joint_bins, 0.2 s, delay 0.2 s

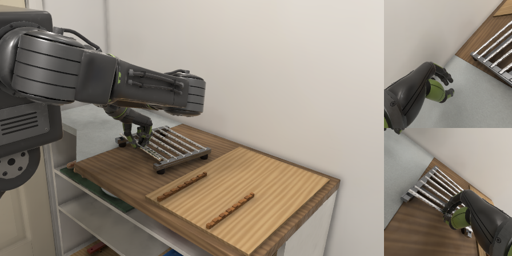R joints 72 5 -101 97 31 -92 108, 457 56 52, 7 -1 -100, 98 -18 7, 4, tips 15 38 123, 23 57 125, 6 57 125, -10 43 56, -22 42 51. L joints 79 57 -95 89 66 -34 25, 592 284 98, 10 -4 -99, -94 32 -11, 14, tips 15 -33 124, 24 -61 125, 6 -61 126, -10 -40 66, -21 -39 60. Torso joints 459. Base. Camera -238 -731 524, 72 59 -37, 65 -76 4

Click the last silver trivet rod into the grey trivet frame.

126 127 127 125 126 131 128 0 128 128 128 128 128 128 128 128 128 128 128 128 128 128 128 128 128 128 128 128 128 128 37 128 128 128 128 128 128 128 128 128 128 128 128 128 128 128 128 128 128 128
